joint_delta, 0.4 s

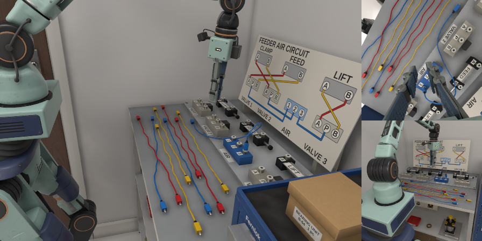R joints -13 43 -26 79 22 67 23, 589 -22 208, -7 6 -100, 65 76 0, 23. Torso joints 401. Base. Camera 272 -794 504, 23 87 -43, 97 -25 2

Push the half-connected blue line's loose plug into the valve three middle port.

R554580537422625600650503 B500500500
